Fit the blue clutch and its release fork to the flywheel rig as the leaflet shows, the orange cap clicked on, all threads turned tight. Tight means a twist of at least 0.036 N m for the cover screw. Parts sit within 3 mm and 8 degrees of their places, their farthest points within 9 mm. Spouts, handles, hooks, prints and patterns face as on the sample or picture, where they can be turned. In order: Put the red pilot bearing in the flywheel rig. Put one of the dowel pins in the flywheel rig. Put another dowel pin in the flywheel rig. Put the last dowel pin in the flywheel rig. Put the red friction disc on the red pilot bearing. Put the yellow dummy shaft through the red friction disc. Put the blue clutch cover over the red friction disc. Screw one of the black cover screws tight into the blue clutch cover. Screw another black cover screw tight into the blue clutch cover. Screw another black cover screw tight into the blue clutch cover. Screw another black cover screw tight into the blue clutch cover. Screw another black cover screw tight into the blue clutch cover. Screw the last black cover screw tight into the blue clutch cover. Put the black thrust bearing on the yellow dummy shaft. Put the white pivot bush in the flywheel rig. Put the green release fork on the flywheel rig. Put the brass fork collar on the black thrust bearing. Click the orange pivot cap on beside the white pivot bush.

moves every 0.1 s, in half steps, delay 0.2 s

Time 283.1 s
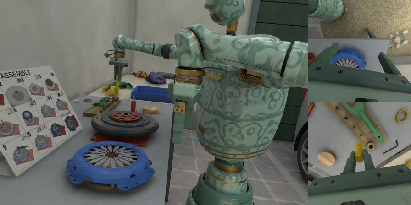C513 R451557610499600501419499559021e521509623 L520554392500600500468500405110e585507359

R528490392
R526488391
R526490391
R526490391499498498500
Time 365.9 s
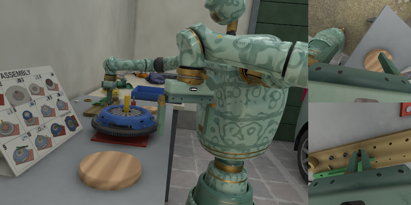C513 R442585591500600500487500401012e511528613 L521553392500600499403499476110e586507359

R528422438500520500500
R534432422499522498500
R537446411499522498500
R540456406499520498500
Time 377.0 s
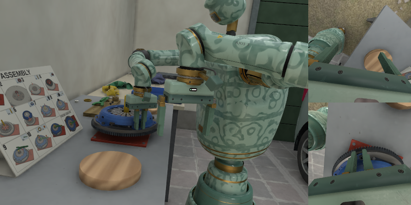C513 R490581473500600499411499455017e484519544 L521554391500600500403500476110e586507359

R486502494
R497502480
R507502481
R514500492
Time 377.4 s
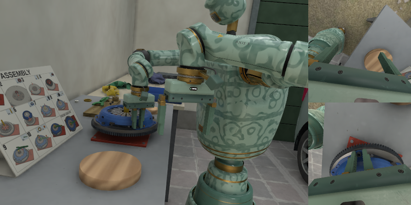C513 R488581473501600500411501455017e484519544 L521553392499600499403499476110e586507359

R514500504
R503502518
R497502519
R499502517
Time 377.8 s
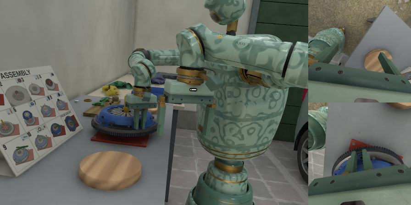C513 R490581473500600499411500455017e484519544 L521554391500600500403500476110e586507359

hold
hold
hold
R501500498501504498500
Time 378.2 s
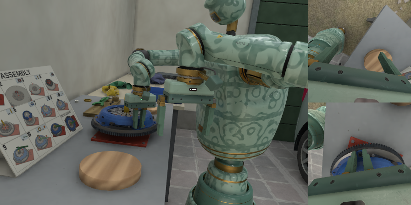C513 R489581474499600499411499455017e484519546 L521553392500600500403500476110e586507359

R500498492501508498484
R500498492
hold
hold
R499500498500502500500
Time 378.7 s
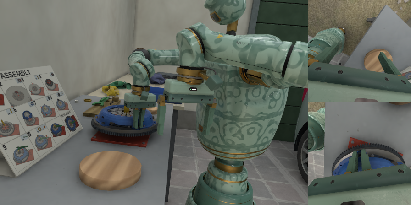C513 R489581474500600500409500458011e484518545 L521553392500600499403499476110e586507359

R499500498500510500500
R499500496500518500500
R499500496500522500500
R499500496498522501500
R499500496498518501500
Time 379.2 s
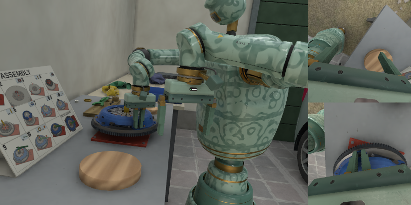C513 R489581474500600500406501465011e484517544 L521553392500600499403499476110e586507359

R499500496498514501500
R499500496500510500500
hold
hold
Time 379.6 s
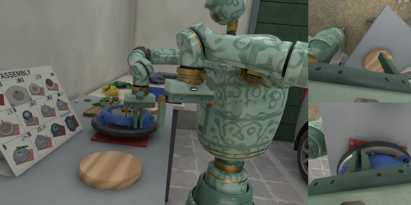C513 R489581473500600500403500476011e484517544 L521553392500600499403499476110e586507359

R500502500500500500500
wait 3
R500502500500500500510
R500502500500500500504
hold
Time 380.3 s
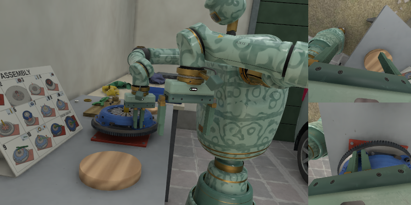C513 R489581473501600501403501476019e484516544 L521553392500600499403499476110e586507359

R501496498
R503490495498502501500
R503480495
R503468495
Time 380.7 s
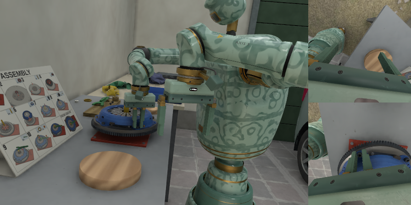C513 R489580473500600500403501477015e484516544 L521553392500600499403500476110e586507359

R503452497
R501436502500498500500
R496420516500496500500
R490406530500494500500
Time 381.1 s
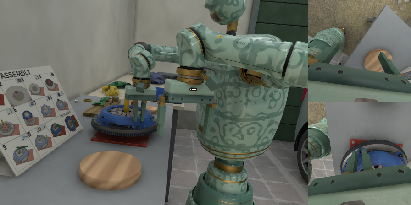C513 R489570472500600500403500477015e484509544 L521553392500600500403500476110e586507359

R482408553
R475422573500494500513
R467450590
R462476602502494499500
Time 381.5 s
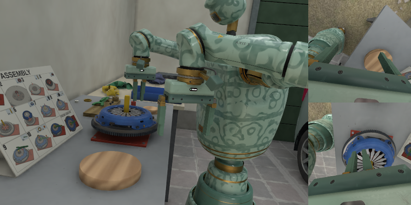C513 R485551482500600499404500473028e485497554 L521553392500600500403500476110e586507359

R460498609
R462514608502496499500
R462522608500496500500
R460528609
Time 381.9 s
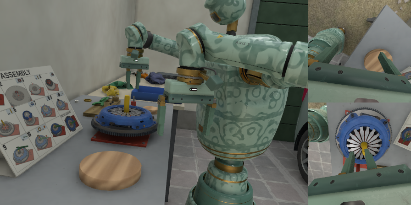C513 R478548503500600499405500470028e487497575 L521553392500600500403500476110e586507359

R459528607502496499500
R461528606
R461526606502496501500
R461528606
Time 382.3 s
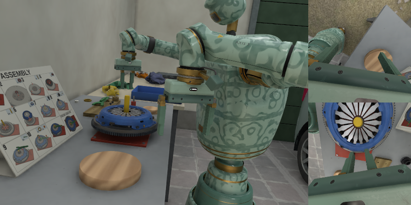C513 R469554526501600499405500468028e494504594 L521553392500600500403499476110e586507359

R460528609501496502500
R461526606
R463526604500496500500
R461526604
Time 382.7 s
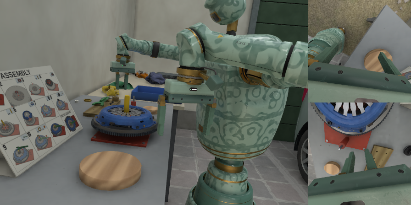C513 R461559549500600499406500465028e503510607 L521553392500600500403499476110e586507359

R461526604
R461528604501496502500
R461530604
R462532602501496502500
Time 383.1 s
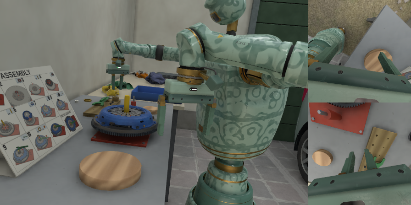C513 R453564571500600499407500463028e510513615 L521553392500600500403499476110e586507359

R461538600
R463546598500496500500
R467558584500496500500
R475566565501496502500
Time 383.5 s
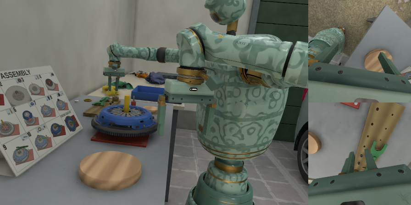C513 R446572592501600499408500460028e513517617 L521553392500600500403499476110e586507359

R485560537
R493544512
R498526499
hold
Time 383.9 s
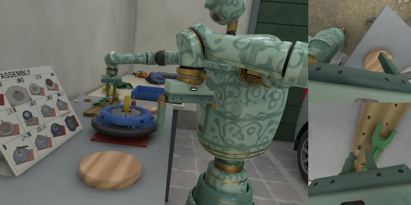C513 R443583602501600499409500459028e512521616 L521553392500600499403499476110e586507359

hold
hold
R502510499
R502518501
R503530503
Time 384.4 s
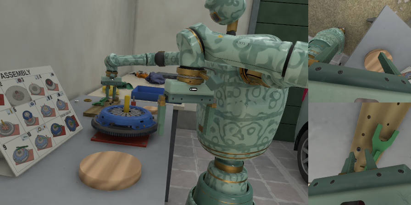C513 R442584602500600500409500459028e512521616 L521553392500600499403499476110e586507359

R504536505
R503534503
R502524501
hold
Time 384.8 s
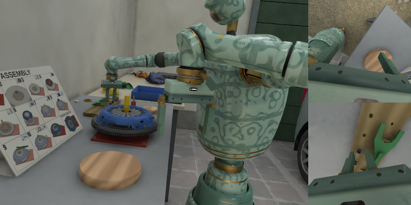C513 R443591603500600500409500459028e512523615 L521553392500600499403500476110e586507359

R500504500
hold
R500502500500500500472
hold
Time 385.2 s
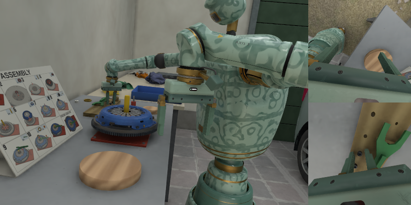C513 R443592603500600500409500459028e512524615 L521553392500600499403499476110e586507359

hold
hold
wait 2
R500488500
R501474498
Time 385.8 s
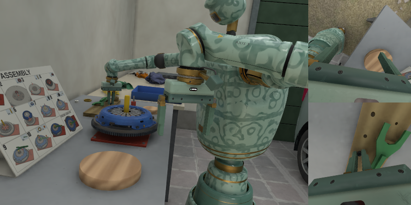C513 R443593603500600500409500459012e512524615 L521553392500600499403499476110e586507359

R501468483502492499500
R502470462502484499500
R501470435500478500500
R501472415500472500500
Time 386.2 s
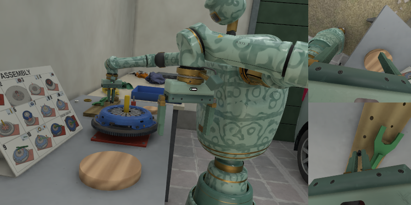C513 R443586599500600501411500454012e512522615 L521553392500600499403499476110e586507359

R502472402500468500500
R503476399500468500500e470490473
R502478396498468501500e466488468
R503478393498470501500
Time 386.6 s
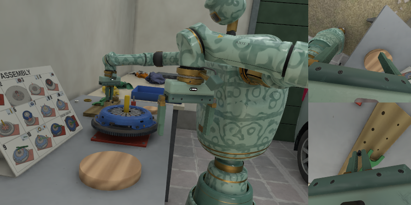C513 R443581580500600501423500436012e507521611 L521553392500600499403500476110e586507359

R504478395500470500500
R503480398500470500500
R501482398500470500500
R503480398500470500500
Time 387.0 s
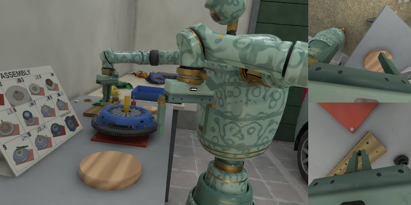C513 R443576557500600500439500421012e499520602 L521553392500600499403500476110e586507359

R502478396500468500500
R502480396500468500500
R502482396498470501500
R502484396498470501500
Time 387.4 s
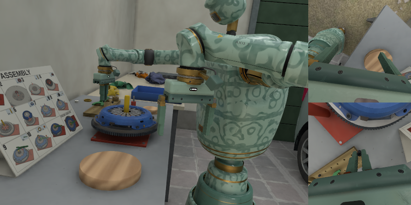C513 R443571536500600501459501409012e491519589 L521553392500600499403500476110e586507359

R502486396500468500500
R503490398500466500500
R502504410498468501500
R501518429498470501500
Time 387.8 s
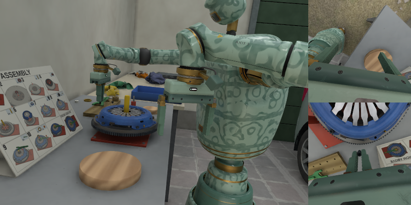C513 R443568514500600501481501402012e485518571 L521553392500600499403499476110e586507359

R502526462498482501500
R501528487
hold
R501508502
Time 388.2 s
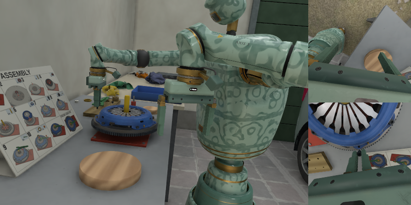C513 R443572504500600500495500400012e484522563 L521553392500600499403500476110e586507359

hold
hold
R501512502
R501522502
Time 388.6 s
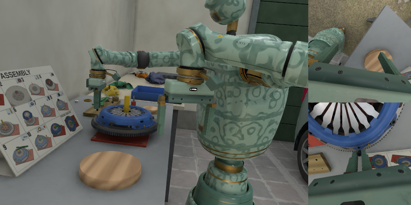C513 R443573504500600500495500400012e484522563 L521553392500600499403500476110e586507359

R501524502
R501520502501500502500
R501518502
R501518502
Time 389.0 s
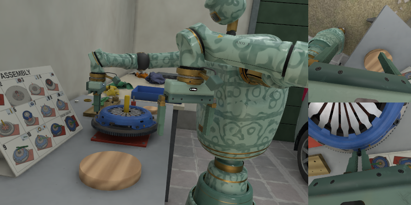C513 R443577504500600500495500400012e485525563 L521553392500600499403500476110e586507359

R500516500
R500512500
R500508500
hold
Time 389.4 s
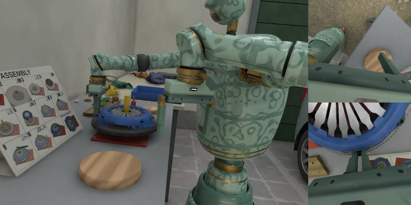C513 R443580504500600500495500400012e485526563 L521553392500600499403500476110e586507359

hold
hold
R502500499500500500510
R502500499500500500504
R495500504
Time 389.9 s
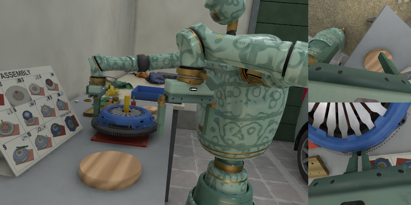C513 R443581505500600500495500400012e485527563 L521553392500600499403499476110e586507359

R482502516
R478502510
R485502490
R501502483
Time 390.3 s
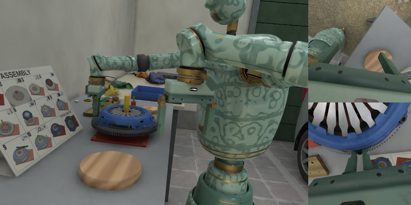C513 R441580505500600500495500400017e485526562 L521553392500600500403499476110e586507359

R522502488
R528502503
R522502512
R501502518
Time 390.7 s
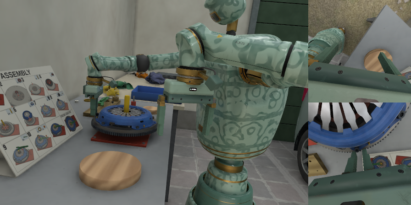C513 R441581504499600501495501400016e485527562 L521553392500600499403500476110e586507359

R482504516
R474504505
R482502488
R503502481
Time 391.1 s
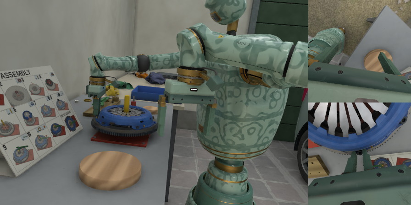C513 R441581505500600500495500400017e485527562 L521553391500600500403500476110e586507359

R522502488
R526502503
R522502512
R501502518
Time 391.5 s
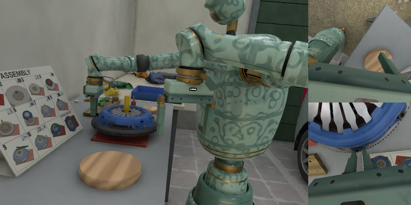C513 R441581504499600501495501400016e485527562 L521553392500600499403500476110e586507359

R480504516
R474504505
R484502488
R503502481
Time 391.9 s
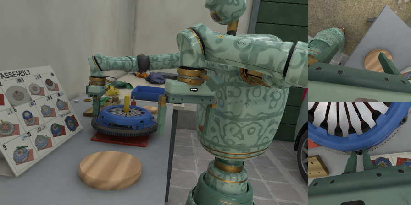C513 R441581505500600500495500400017e485527562 L521553391500600500403500476110e586507359

R522502488e497490505
R526502503
R520502513
R501502518
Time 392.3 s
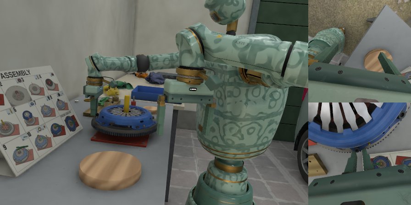C513 R441581504499600501495501400016e485526562 L521553392500600499403500476110e586508359

R482504516
R474502505
R482502488
R501502481
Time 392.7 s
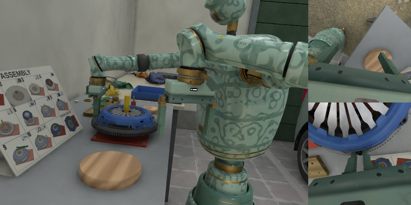C513 R441581505500600500495500400017e485526562 L521553391500600500403499476110e586507359

R522502488
R526502503
R522502512
R501502518
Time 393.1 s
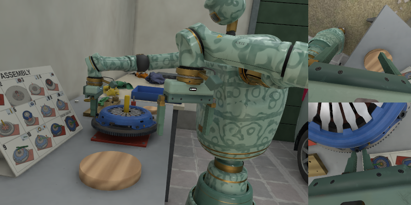C513 R441581504499600501495501400016e485526562 L521553392500600499403500476110e586507359

R480502516
R474502505
R482502488
R501502481
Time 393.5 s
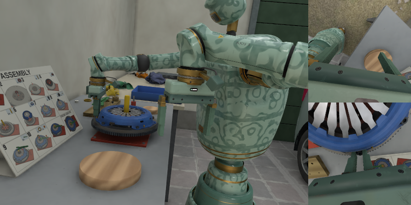C513 R441581505500600500495500400017e485526562 L521553391500600500403500476110e586507359

R520502488
R526502503
R522502512
R501502518
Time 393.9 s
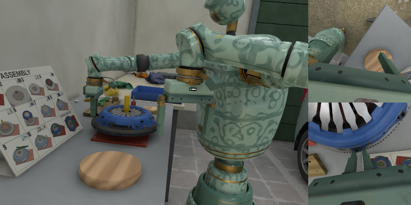C513 R441581504499600501495501400016e485526562 L521553392500600499403500476110e586507359

R480502516
R474502505
R482502488
R503502481
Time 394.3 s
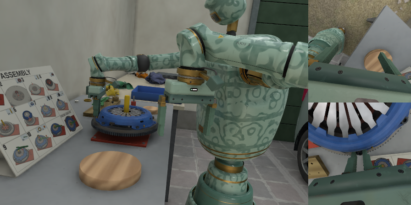C513 R441581505500600500495500400017e485527562 L521553391500600500403500476110e586507359

R522500488
R526500503
R522500512
R501500518
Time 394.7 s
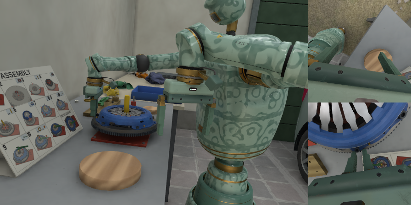C513 R441581504499600501495501400016e485527562 L521553392500600499403500476110e586507359

R480502516
R472502506
R484502488
R503502481
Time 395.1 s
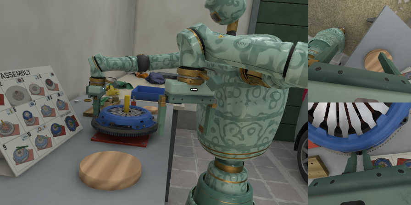C513 R441581505500600500495500400017e485527562 L521553391500600500403500476110e586507359

R522502488
R526502503
R522502512
R501500518
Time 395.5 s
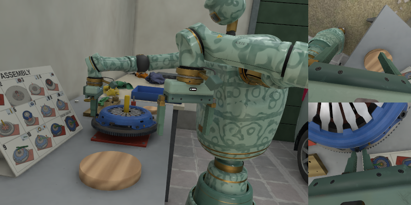C513 R441581504499600501495501400016e485527562 L521553392500600499403500476110e586507359

R483502513
R478502504
R487502491
R502502485
